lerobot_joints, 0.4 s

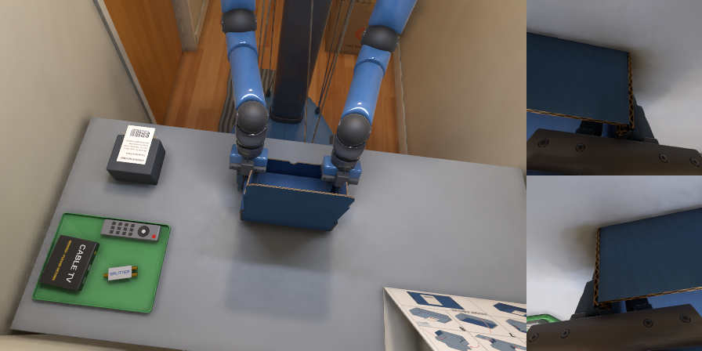R joints -14 8 91 -6 -76 14, 564 -119 25, 41 0 -91, 0 100 0, 26. L joints -13 8 91 -5 -76 14, 564 120 25, 40 0 -92, 0 100 0, 27. Torso joints 756. Base. Camera 923 -73 896, -41 0 -91, -11 99 5
{"right_j1.pos": -13.8, "right_j2.pos": 7.9, "right_j3.pos": 91.0, "right_j4.pos": -5.7, "right_j5.pos": -75.6, "right_j6.pos": 14.1, "right_grip.pos": 28, "left_j1.pos": -13.5, "left_j2.pos": 8.1, "left_j3.pos": 90.9, "left_j4.pos": -5.2, "left_j5.pos": -76.2, "left_j6.pos": 13.6, "left_grip.pos": 29, "t1.pos": 756.1, "forward.pos": 0.0, "left.pos": 0.0, "turn_left.pos": 0.0}

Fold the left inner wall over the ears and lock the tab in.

{"right_j1.pos": -14.2, "right_j2.pos": 6.2, "right_j3.pos": 96.7, "right_j4.pos": -6.6, "right_j5.pos": -76.5, "right_j6.pos": 14.3, "right_grip.pos": 32, "left_j1.pos": -14.2, "left_j2.pos": 5.6, "left_j3.pos": 97.8, "left_j4.pos": -6.9, "left_j5.pos": -76.2, "left_j6.pos": 14.0, "left_grip.pos": 32, "t1.pos": 755.7, "forward.pos": -0.1, "left.pos": -0.1, "turn_left.pos": 0.0}
